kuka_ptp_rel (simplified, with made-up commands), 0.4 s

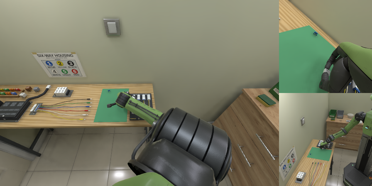R joints 0 31 102 -72 51, 479 -401 827, 6 -5 -100, 73 -68 8, 2, tips 18 34 106, 18 58 108, 7 44 64, -10 42 57. Torso joints 738. Head -55 48. Camera 95 -65 1492, 38 -55 -74, -82 -57 0

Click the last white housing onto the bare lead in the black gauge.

PTP_REL {A1 0.18, A2 -0.03, A3 -0.20, A4 0.04, A5 -0.10}
GRIP(0.0)
SET_middle({middle_x 0.0, middle_y 1.0, middle_z -0.6})
SET_ring({ring_x 0.0, ring_y 1.2, ring_z -1.5})
SET_torso({t1 23.8})
